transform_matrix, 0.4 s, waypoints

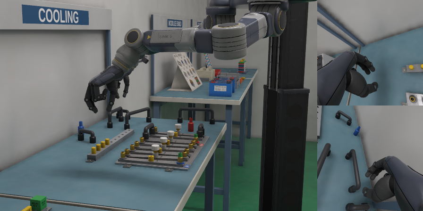R 468 -506 130, 0 0 -100, 91 42 0, 26, tips 15 27 124, 24 67 126, 6 68 125, -10 40 66, -21 40 59. L 622 186 198, 0 0 -100, -100 1 0, 26, tips 15 -26 124, 24 -67 126, 7 -68 126, -9 -40 65, -22 -38 59. Base. Camera 743 1504 440, -22 -96 -18, -97 22 0
right matrix: -0.419 0.908 -0.003 0.468 0.908 0.419 0.004 -0.506 0.005 -0.001 -1.000 0.130; gripper: 0.026; thumb: 0.015 0.027 0.124; index: 0.024 0.067 0.126; middle: 0.006 0.068 0.125; ring: -0.010 0.040 0.066; little: -0.021 0.040 0.059
left matrix: -0.008 -1.000 0.004 0.622 -1.000 0.008 0.005 0.186 -0.005 -0.004 -1.000 0.198; gripper: 0.026; thumb: 0.015 -0.026 0.124; index: 0.024 -0.067 0.126; middle: 0.007 -0.068 0.126; ring: -0.009 -0.040 0.065; little: -0.022 -0.038 0.059
base: 0.000 0.000 0.000

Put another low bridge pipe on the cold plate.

right matrix: -0.711 0.703 0.002 0.448 0.703 0.711 -0.004 -0.569 -0.004 -0.001 -1.000 0.073; ring: -0.010 0.040 0.065; little: -0.022 0.040 0.059
left matrix: -0.008 -1.000 0.004 0.622 -1.000 0.008 0.004 0.185 -0.004 -0.004 -1.000 0.198; gripper: 0.027; thumb: 0.015 -0.027 0.124; middle: 0.007 -0.068 0.125; little: -0.021 -0.038 0.059
